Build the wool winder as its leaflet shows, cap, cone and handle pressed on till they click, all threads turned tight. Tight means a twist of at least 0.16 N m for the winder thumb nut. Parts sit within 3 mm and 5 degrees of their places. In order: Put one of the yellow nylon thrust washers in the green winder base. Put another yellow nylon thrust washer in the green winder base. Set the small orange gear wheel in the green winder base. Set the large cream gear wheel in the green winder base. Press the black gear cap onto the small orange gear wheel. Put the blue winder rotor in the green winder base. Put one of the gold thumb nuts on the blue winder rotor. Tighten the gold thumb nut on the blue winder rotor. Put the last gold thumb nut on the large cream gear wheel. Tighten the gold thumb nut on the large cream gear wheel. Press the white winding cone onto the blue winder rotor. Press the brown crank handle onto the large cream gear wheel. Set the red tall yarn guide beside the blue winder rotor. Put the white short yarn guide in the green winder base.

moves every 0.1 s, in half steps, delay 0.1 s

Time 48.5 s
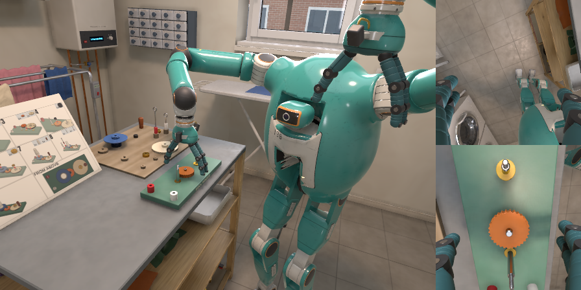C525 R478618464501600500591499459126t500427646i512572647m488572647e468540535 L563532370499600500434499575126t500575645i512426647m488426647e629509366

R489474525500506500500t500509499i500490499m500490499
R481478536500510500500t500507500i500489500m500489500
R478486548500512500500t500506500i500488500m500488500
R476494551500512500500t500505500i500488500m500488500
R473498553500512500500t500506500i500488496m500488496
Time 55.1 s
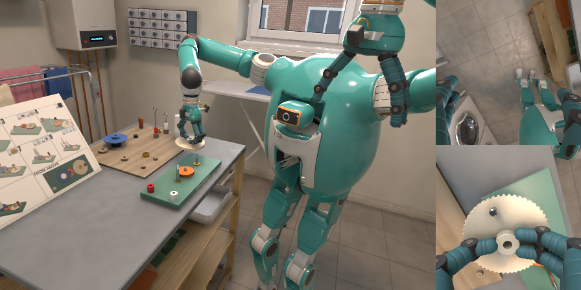C525 R482608488500600500571500429019t500479629i512515631m488516631e475531559 L563532370499600500434500575126t500575645i512426647m488426647e629509366

R518518482
R507512493i500491494
hold
hold
hold
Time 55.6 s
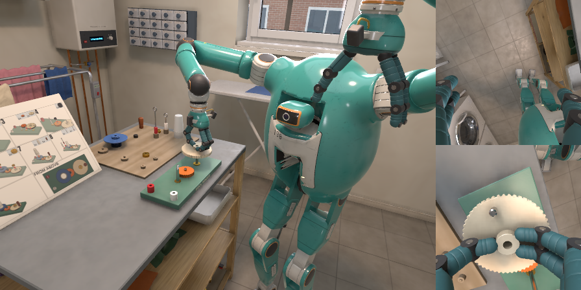C525 R487612482500600500572501431019t500479629i512515631m488515631e472534552 L563532371499600500434499576126t500575645i512426647m488426647e629509366

R500500500498500498500
R500504500498498498500
R500508500498496498500
R502510500496496498500
R502510500496498498500
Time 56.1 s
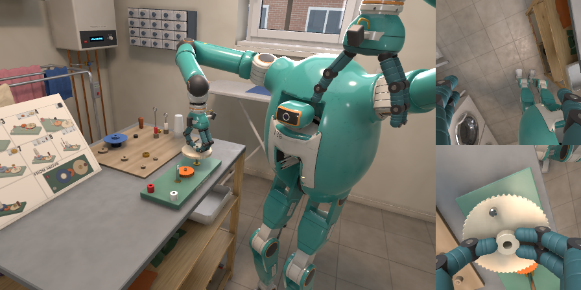C525 R488613482501600499573498432019t500479629i512515631m488515631e472534553 L563532370499600500434499575126t500575645i512426647m488426647e629509366

R500510500
R498512500
R500512500
R502510500
R502510500
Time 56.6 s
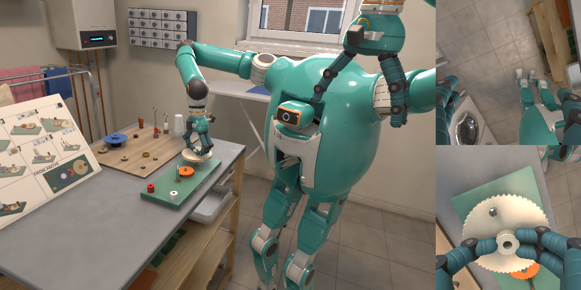C525 R488616482502600498574497432019t500479629i512515631m488515631e472536553 L563532370499600500434499575126t500575645i512426647m488426647e629509366

R500512500
R500512500
R500510500
R500510500
R498510500
